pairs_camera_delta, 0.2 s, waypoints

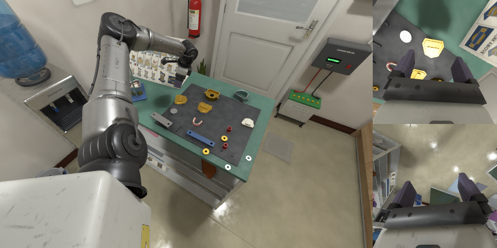R 357 521 76, 0 61 79, 12 79 -60, 94. L -42 -245 834, -29 55 78, 11 -79 60, 82. Base. Head 83 53. Camera 675, 0 -61 -80

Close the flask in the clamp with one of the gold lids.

R: position x=+0 y=+0 z=+0 | L: position x=+0 y=+13 z=+17 rotation rx=+0.1 ry=+0.0 rz=+0.0 grip=-18 | base forward=+0 left=+0 turn_left=+0.0 | head pan=-0.1 tilt=+0.0
